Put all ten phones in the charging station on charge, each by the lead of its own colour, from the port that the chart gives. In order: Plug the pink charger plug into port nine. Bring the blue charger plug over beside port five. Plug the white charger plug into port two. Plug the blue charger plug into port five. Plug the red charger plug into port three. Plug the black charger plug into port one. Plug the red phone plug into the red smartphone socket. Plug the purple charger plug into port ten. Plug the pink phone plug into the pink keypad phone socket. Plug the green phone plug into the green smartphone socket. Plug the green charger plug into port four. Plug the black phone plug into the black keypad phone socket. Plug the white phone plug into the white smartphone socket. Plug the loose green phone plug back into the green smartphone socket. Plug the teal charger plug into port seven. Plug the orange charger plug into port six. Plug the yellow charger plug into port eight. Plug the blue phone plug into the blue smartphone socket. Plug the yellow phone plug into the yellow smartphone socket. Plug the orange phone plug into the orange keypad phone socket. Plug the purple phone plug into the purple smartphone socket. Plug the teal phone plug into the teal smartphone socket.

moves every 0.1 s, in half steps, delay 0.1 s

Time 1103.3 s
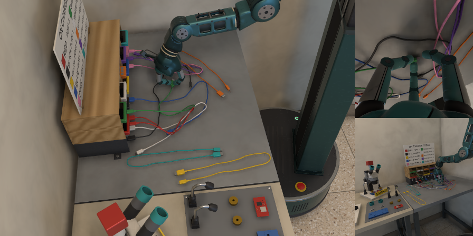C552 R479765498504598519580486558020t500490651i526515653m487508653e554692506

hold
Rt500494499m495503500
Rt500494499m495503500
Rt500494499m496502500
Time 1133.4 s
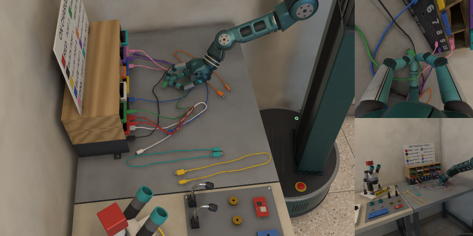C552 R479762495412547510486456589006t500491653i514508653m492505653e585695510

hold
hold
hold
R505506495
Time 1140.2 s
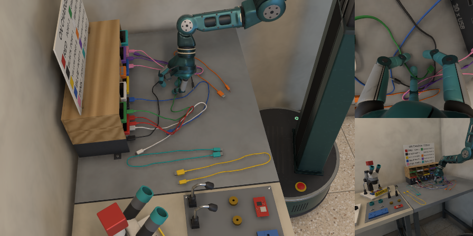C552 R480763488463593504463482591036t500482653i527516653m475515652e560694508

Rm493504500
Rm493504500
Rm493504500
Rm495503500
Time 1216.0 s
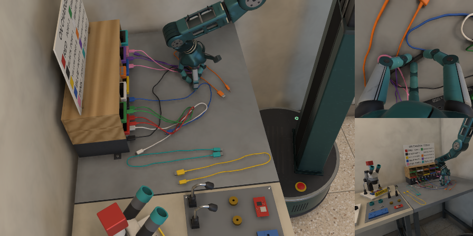C552 R499766498499600491423494437020t500489652i528516653m490506652e543678503

Rt500507500m506497499
Rt500507500i496498498m507496498
Rt500507499
Rm508495496
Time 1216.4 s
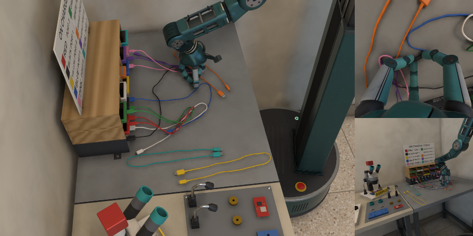C552 R499766498500600492422494437016t500492654i525514651m490506654e543678503

R496510499500500500500t500504499m510494494
hold
hold
hold
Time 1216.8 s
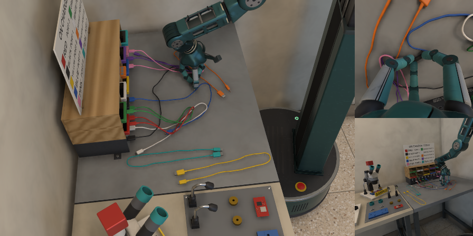C552 R499766498500600492422495437015t500492654i525514651m490506653e543678503

R498502501496500501500
R498492501492500500500
R497480503484500498500m505497497
R499472504480500498500m508495495
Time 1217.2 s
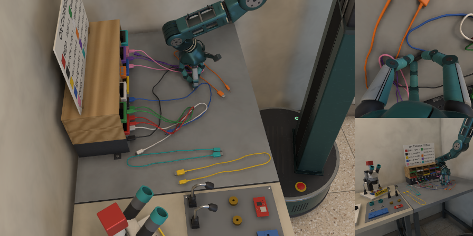C552 R498764498501599487422492438015t500491655i524514651m490505653e544679504

R501480504486500498500m510494494
hold
hold
Rt500504499
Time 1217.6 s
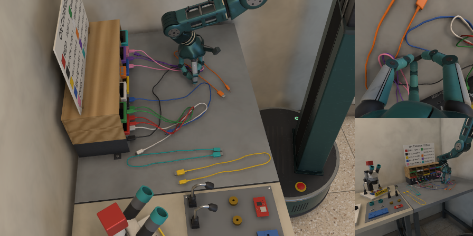C552 R498761498501598480422489438015t500491655i524514651m491505653e545679506

hold
hold
R502500501
hold
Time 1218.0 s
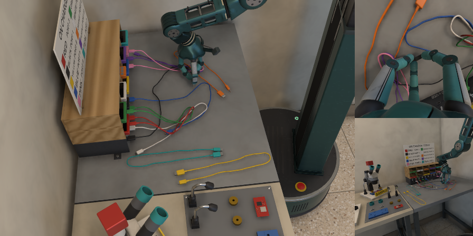C552 R498761498501598480422489438015t500491656i524514651m491505653e545679506

hold
hold
hold
Ri495497501m505497497
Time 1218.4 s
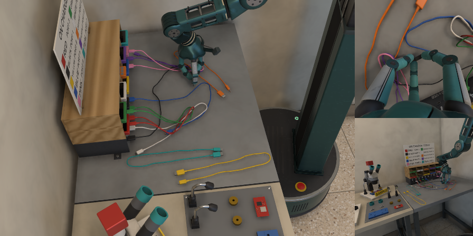C552 R498761498501598481422489438015t500491656i524514651m491505653e545679506

Rm508496495
Rt500504499m510494494
Ri495497501
hold
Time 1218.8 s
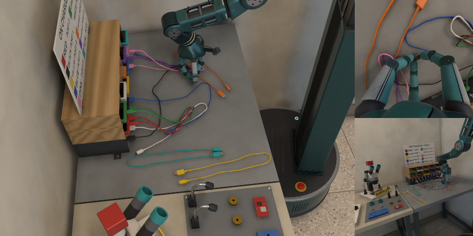C552 R499761498501598481422489438013t500490656i521512653m491505653e545679506

Ri495497501
Rt500504499i495497501
hold
hold
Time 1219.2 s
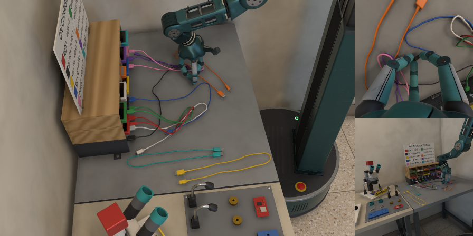C552 R499761498501598481422489438012t500490657i520511656m492505653e545679506

hold
R497482497497500510500
R494464492494502521500
R486458482492506537500
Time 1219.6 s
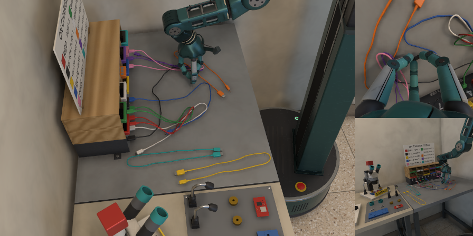C552 R497758498494598479423482439011t500490657i520511656m492505652e551682507

R477460471485512552500
R468464460480520557500
R459466455473528553500
R453470452466536547500
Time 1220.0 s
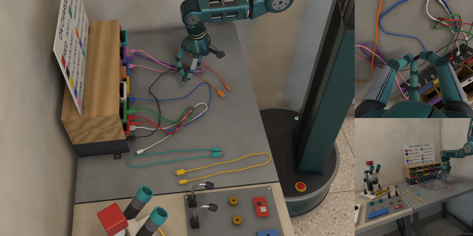C552 R490749490456584470429447454011t500490657i520511656m492505652e568686508

R453474452461540541500
R455476452459542534500
R457476455456544529500
R457478455454544522500
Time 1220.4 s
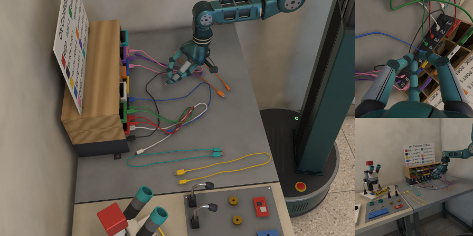C552 R479743479427560468438422494011t500490657i520511656m492505652e575686509

R457478455451544517500
R455480454449542513500
R453478452447542510500
R451476451446542506500
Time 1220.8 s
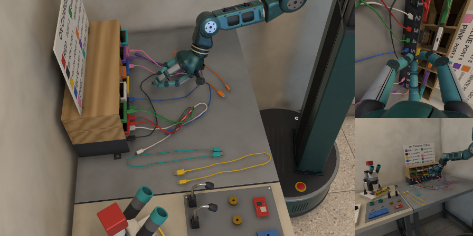C552 R469738470412541476452422541011t500490657i520511656m492505652e574686508

R450476450445540503500
R444476449448538500500
R439478452453534497500
R441484465466524497500
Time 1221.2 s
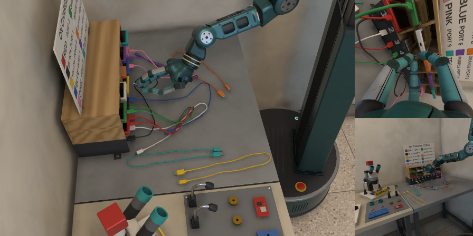C552 R457732460407534488470445578011t500490657i519511656m492505652e565685504

R452492480480514498500
R474494490492506500500
R492498498
R496500499m502499499
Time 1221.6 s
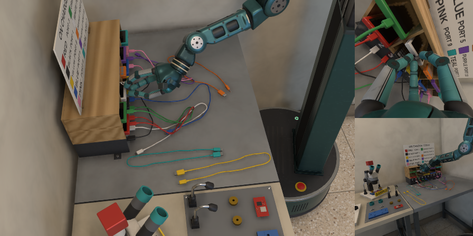C552 R451731457406533491475453584011t500490657i520511656m492504652e559684502

hold
Rt500504499m503498499
Rt500503499
hold
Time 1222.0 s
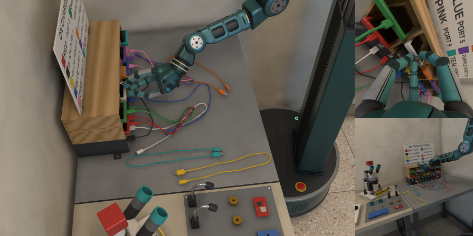C552 R451731457406533491475453584012t500490657i520511656m491505653e559684502

Rm504498498
hold
hold
hold
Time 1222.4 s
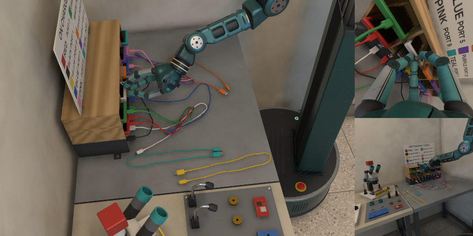C552 R451731457406533491475453584012t500490657i520511656m491505653e559684502

hold
R504496499
R508490500499498498500
R500490500
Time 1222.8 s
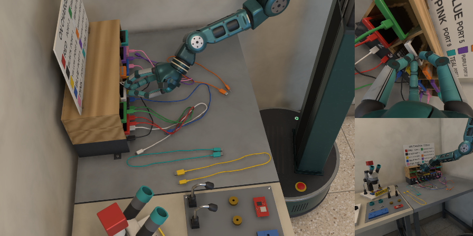C552 R452730457406534490474453584012t500490657i519511656m491505653e560684502

R488492499
R490490499m503498499
R498484499
R506482502
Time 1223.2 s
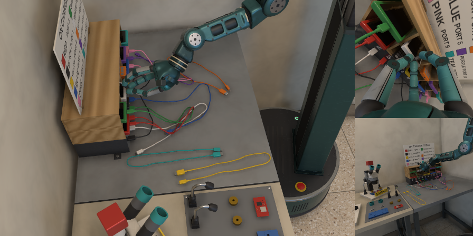C552 R451727457407534490474453584012t500490657i519511656m490505653e559684502

R510480501
R510478501
R508478500
R504480499
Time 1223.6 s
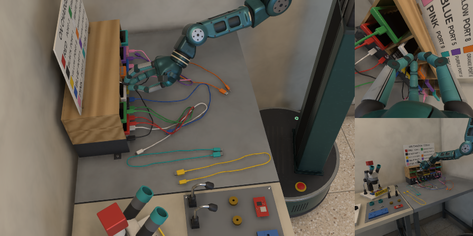C552 R453723457407534490474453584010t500490657i516509655m491505653e562684503

R502482499m503498499
R500486500
R500492500
R500496500
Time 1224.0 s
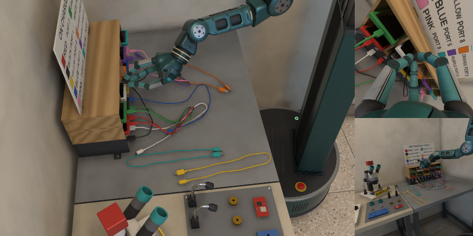C552 R453720457407534490474453584010t500490657i516509655m490506654e562685503

hold
hold
hold
hold
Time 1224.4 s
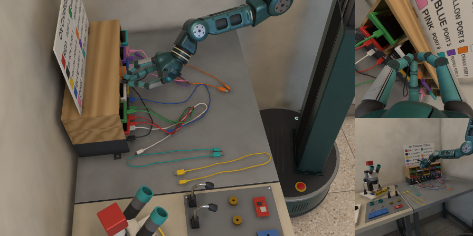C552 R453720457407534490474453584010t500490657i516509655m490506654e563685503

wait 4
Ri493496498
hold
Rm503498499
hold
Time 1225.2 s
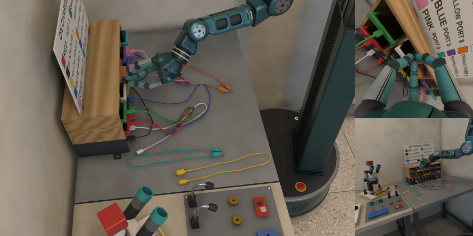C552 R453720457407534490474453584005t500490657i510506653m490506654e563685503

hold
hold
hold
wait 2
R504502499
